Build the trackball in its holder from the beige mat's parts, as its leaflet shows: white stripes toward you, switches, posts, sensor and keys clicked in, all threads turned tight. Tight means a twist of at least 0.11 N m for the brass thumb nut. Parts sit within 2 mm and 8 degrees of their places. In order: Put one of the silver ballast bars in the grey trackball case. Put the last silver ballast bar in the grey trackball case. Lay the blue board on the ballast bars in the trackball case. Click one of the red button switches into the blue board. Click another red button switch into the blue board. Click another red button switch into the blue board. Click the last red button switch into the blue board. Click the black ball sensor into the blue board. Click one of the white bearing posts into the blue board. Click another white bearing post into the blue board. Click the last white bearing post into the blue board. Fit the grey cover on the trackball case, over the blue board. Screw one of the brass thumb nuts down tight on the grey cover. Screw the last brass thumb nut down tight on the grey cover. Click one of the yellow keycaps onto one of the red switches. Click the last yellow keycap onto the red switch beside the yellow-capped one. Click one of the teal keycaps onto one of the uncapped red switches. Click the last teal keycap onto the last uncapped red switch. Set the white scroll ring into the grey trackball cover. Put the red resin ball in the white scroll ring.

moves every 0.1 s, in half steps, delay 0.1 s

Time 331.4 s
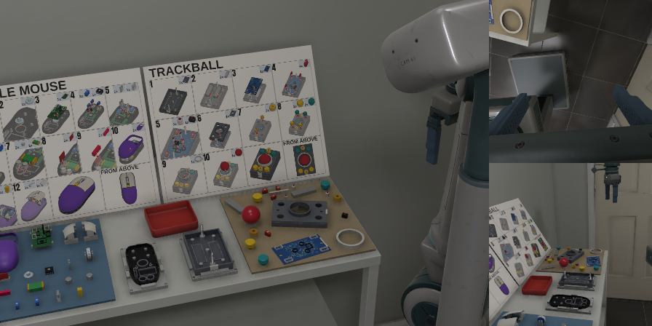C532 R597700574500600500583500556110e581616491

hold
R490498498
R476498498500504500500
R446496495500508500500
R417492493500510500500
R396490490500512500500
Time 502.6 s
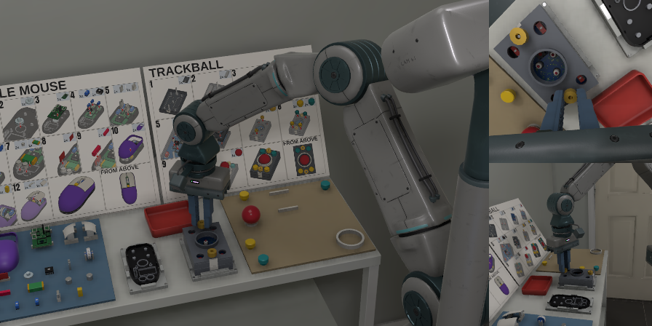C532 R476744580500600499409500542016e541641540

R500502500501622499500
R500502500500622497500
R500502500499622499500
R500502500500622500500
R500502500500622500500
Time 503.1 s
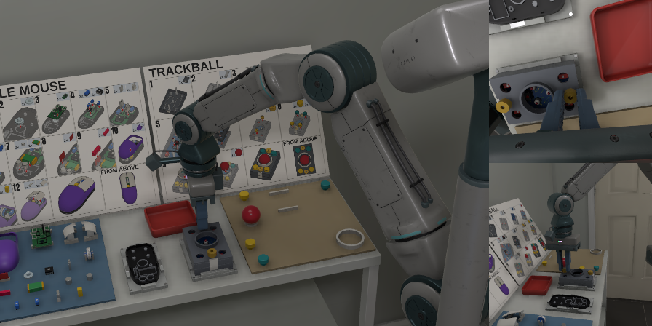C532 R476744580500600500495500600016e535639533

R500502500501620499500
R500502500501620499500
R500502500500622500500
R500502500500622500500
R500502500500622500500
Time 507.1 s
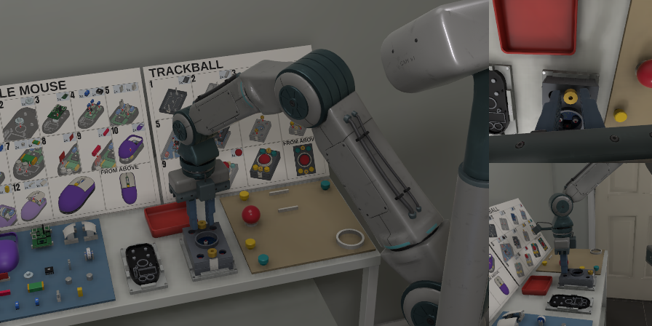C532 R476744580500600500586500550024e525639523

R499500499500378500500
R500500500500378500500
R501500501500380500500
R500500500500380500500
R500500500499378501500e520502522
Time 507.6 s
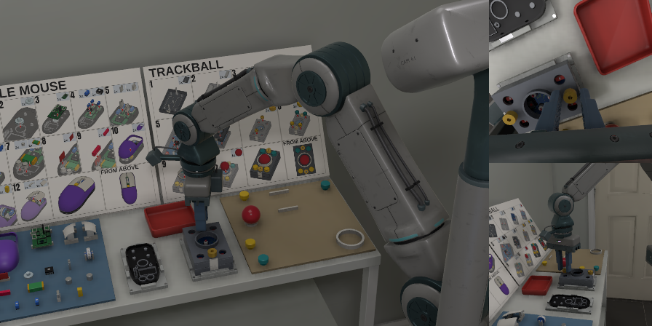C532 R476744580500600500496500600024e532639530

R500500500499378501500
R500500500500378500500
R500500500500378500500
R500500500500380500500
R500500500500380500500
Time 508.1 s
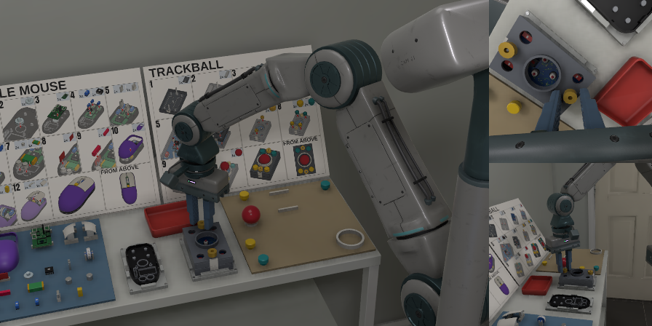C532 R476744580500600500409500542024e537640536

R501500499500378500500
R500500500499378501500
R500500500499378501500
R500500500500378500500
R501500499500386500500e531520537
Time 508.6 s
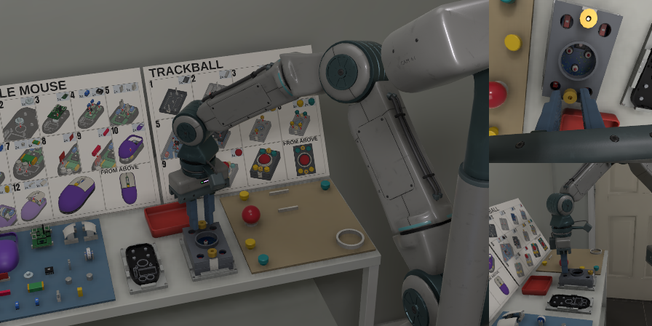C532 R476744580500600500421500439024e544642544

R500500500499428501500
R501500504499472501500
hold
hold
R500500500500550500476e504504504
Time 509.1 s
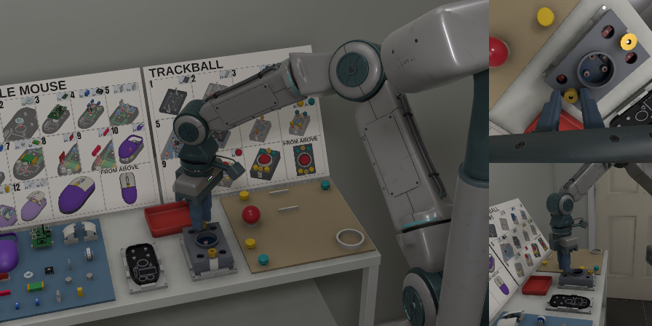C532 R476744580500600500454500411024e548645549

R501500499500598500500
R501500499500620500500
R501502499501622499500
R501500499500622497500
R501500499499622499500
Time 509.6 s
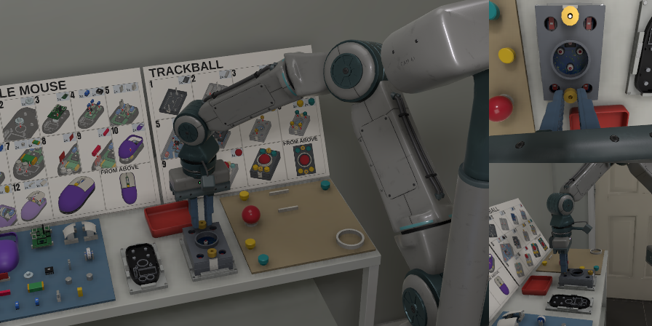C532 R476744580500600500402500478017e546643546

R501500499500622500500
R500502500500622500500
R500502500499622499500
R499500499499622499500
R499500499500622497500
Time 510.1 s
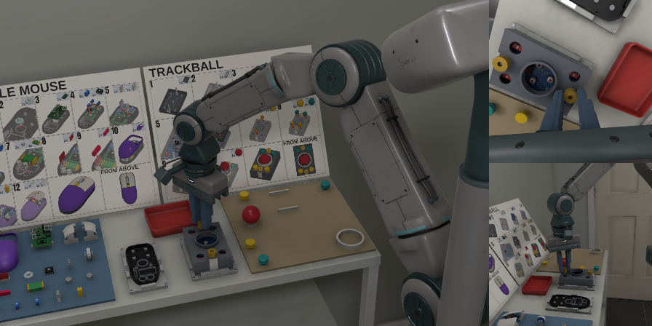C532 R476744580499600499436500577017e539640538

R500502500501622499500
R500502500500620500500
R500502500500620500500
R500502500500622500500
R500502500500622500500
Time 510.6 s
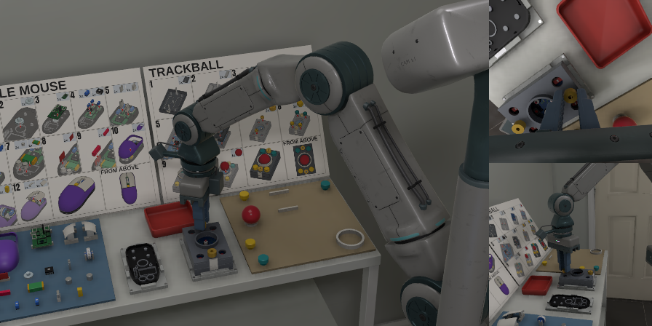C532 R476744580500600500537500593017e533639531

R500502500500622500500
R500502500499622499500e469502469
R500502500499622499500
R500502500501622499500
R500502500501620499500
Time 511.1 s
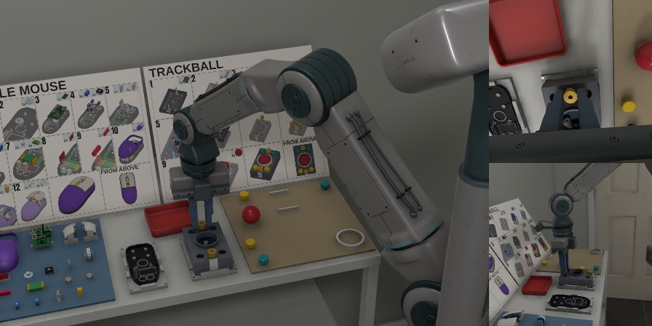C532 R476744580500600500600500509017e526639524

R500502500500620500500
R500502500499622499500
R500502500499622499500
R500502500501622499500
R500502500501622499500
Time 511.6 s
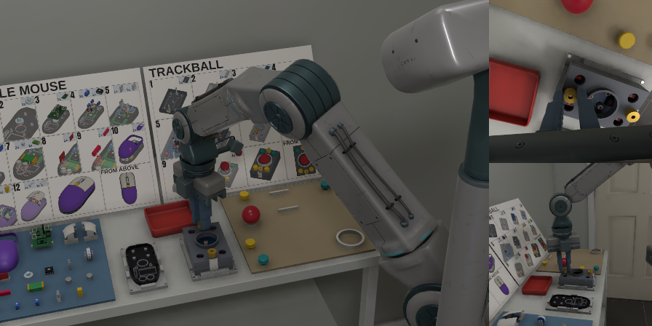C532 R476744580500600500555500416017e519641518

R501502499500622500500
R501502499500622500500
R501502499500620500500
R501502499499620499500
R501502499499622499500
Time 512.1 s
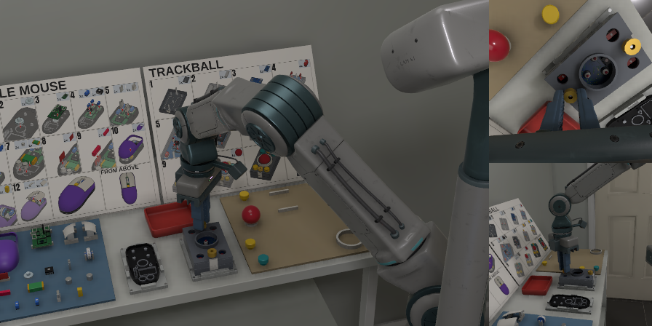C532 R476744580499600500451500413017e513644511

R501502499500614497500e451538458
R501502499500574497500e456536464
hold
R503502500500504500500
hold
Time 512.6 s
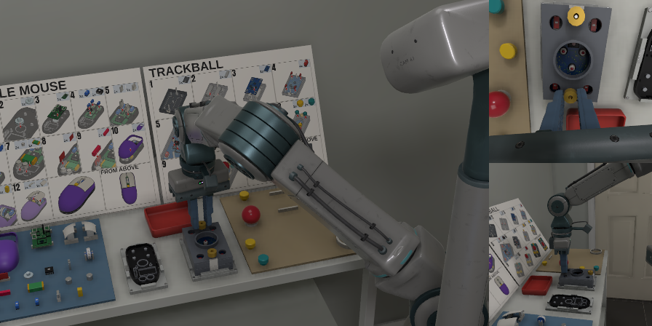C532 R476744580500600500408500461017e504650504

hold
R501500499500452500510
R501500499500402500507
R500500500499378501500
R499498501499378501500
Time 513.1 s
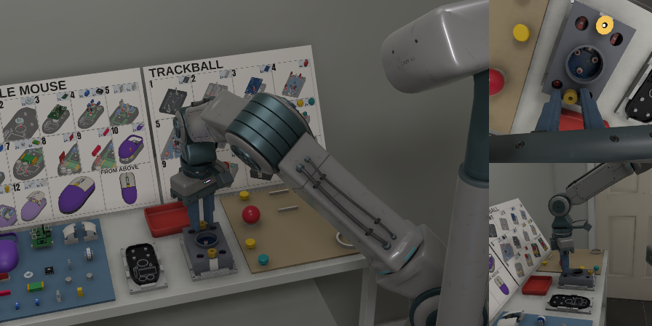C532 R476744580500600500433500425024e507648506

R500498500500378500500
R500498500500378500500
R501500499500378500500
R501500501500378500500
R500500500500378500500
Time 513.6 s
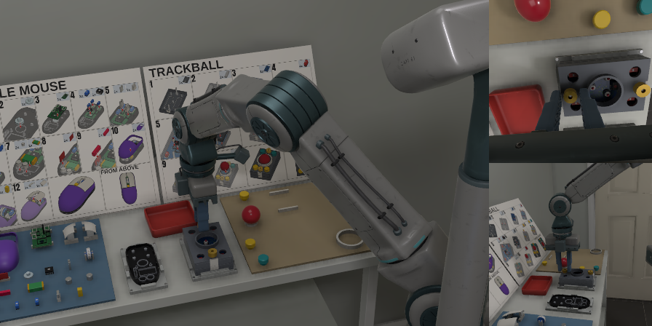C532 R476744580500600500535500406024e514643513

R500498500499380501500
R500500500499380501500e523492522
R500500500500378500500
R500500500500378500500
R501498501500378500500
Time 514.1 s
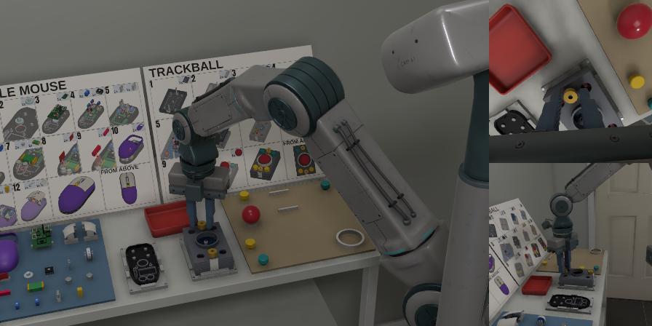C532 R476744580500600500599500488024e521640519

R501498501500378500500
R499500499499378501500
R500500500499380501500
R501500501500380500500
R500500500500378500500
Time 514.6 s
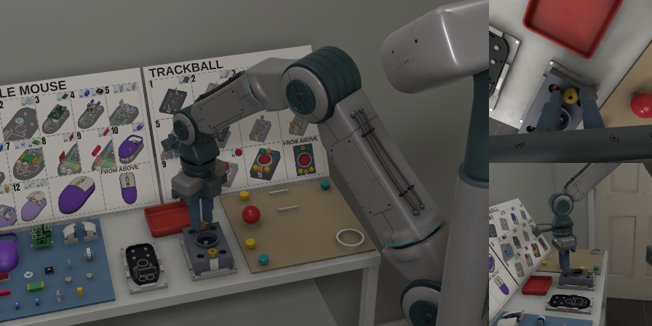C532 R476744580500600500557500582024e528639526

R499500499500378500500
R500500500500378500500
R501500499500378500500
R500500500500380500500
R501500501500380500500
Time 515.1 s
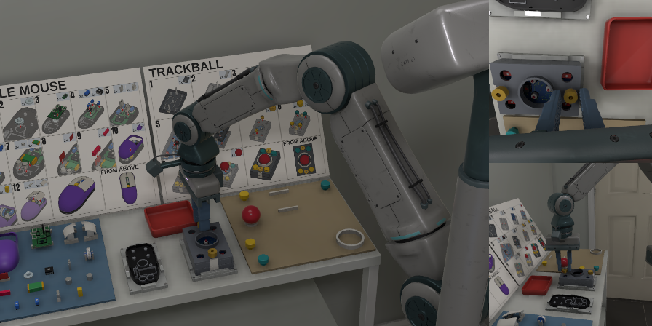C532 R476744580500600500453500588024e534639532

R500500500499378501500
R500500500499378501500
R500500500500378500500
R500500500500380500500e519506523
R500500500500380500500
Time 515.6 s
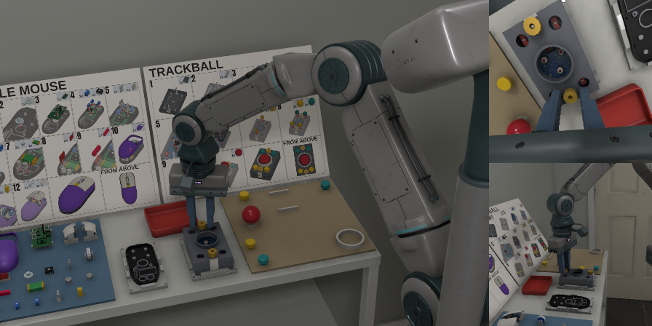C532 R476744580500600500400500500024e540641540

R501500501499378501500
R500502500499378501500
R500500500500386500500e538526544
R500500500500428500500
R501498501500472500500
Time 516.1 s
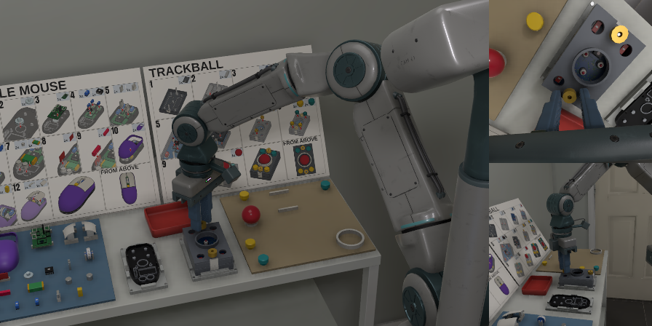C532 R476744580501600500449500414024e547645548

R500498500
hold
hold
hold
R499500499500546500476
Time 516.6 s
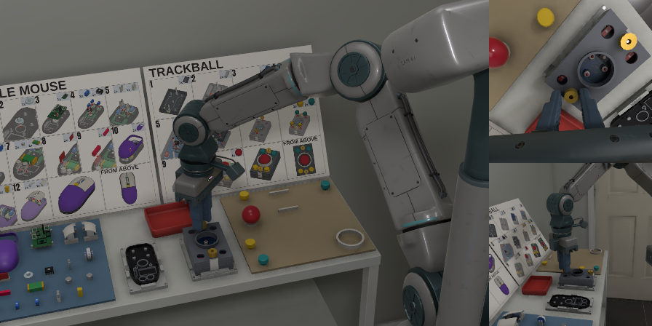C532 R476744580501600500454500411024e548646550

R500500500500594500500
R500500500500618500500
R500500500500618500500
R500500500500618500500
R500500500501618499500
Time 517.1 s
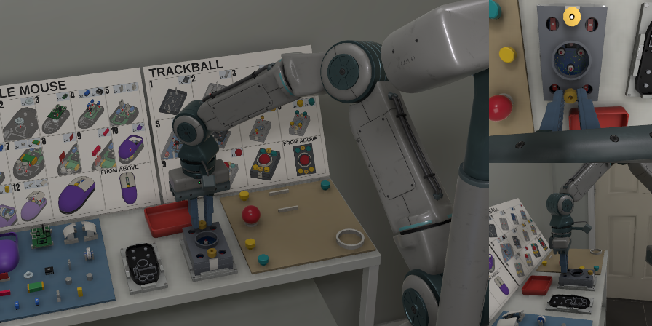C532 R476744580500600499403500476017e544643545

R500500500501618499500
R500500500500618500500
R500500500500618500500
R500500500501618499500
R500500500501618499500
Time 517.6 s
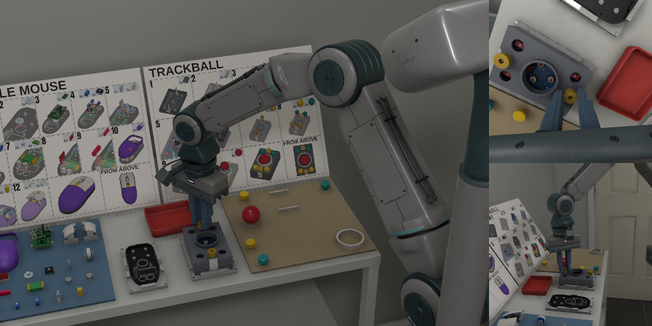C532 R476744580500600500431500573017e539640538

R500500500500618500500
R500500500500618500500
R500500500500618500500
R501500499500618500500
R501500499500618500500
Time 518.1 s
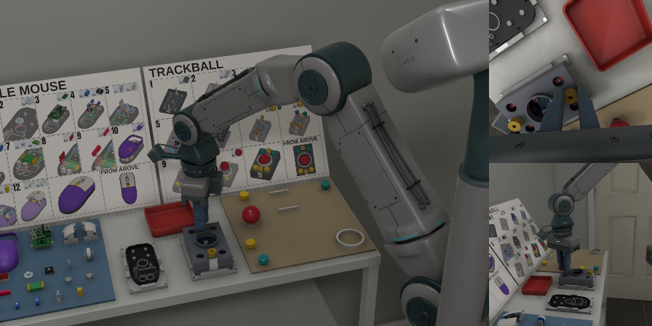C532 R476744580500600500530500596017e533639531

R500500500499618499500
R500500500499618499500
R500500500500618500500
R500500500501618499500
R501500499501618499500
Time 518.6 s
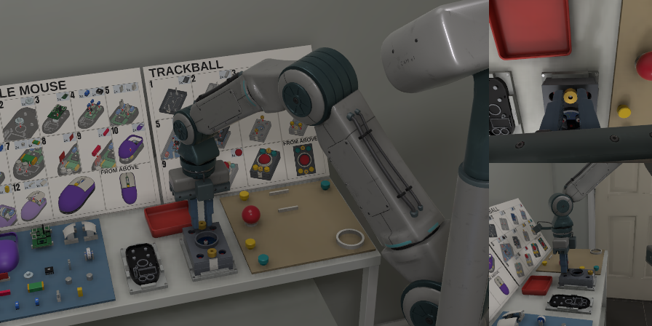C532 R476744580500600500598500521017e526639525

R500500500500618500500
R500500500500618500500
R500500500500618500500
R500500500500618500500
R501500499500614500500
